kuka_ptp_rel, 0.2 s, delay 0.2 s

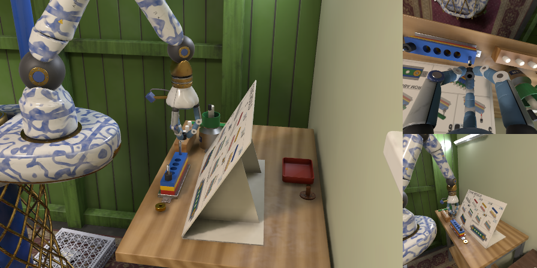R joints -18 23 6 126 -4 30 -44, 395 141 121, 1 0 -100, 32 95 0, 14, tips 0 -16 146, 13 7 147, -13 7 147. Torso joints 577. Base. Camera 647 -1020 669, -15 89 -42, 99 17 0

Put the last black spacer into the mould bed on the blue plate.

PTP_REL {A1 -0.13, A2 -0.30, A3 0.01, A4 0.81, A5 -0.04, A6 -0.52, A7 0.21}
GRIP(0.4)
